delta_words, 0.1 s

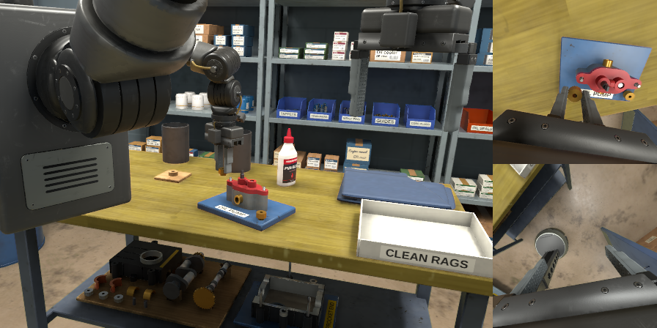R 191 75 501, 0 100 0, 71 0 -71, 110. L -55 334 1111, 0 100 0, 70 0 -71, 25. Camera 1422, 1 28 96, 100 -3 0

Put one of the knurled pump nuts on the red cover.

R up 1 L right 18 up 9 away 7 ccw 15 close 25
